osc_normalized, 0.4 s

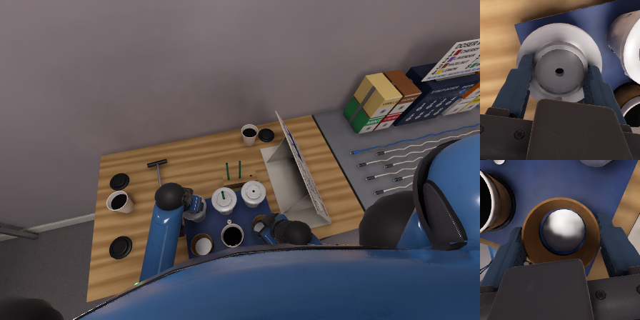R 239 -140 105, 37 21 -90, 51 -86 1, 76. L 361 94 147, 19 -8 -98, -37 -93 0, 56. Base. Head -14 60. Camera 95 -17 884, 48 -12 -87, -25 -97 0

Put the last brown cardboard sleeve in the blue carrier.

[-0.012, -0.006, -0.133, 0.000, 0.000, 0.000, -0.57, 0.001, 0.003, 0.010, 0.000, 0.000, 0.000, -0.50, 0.000, 0.000, 0.000, 0.000, 0.000]
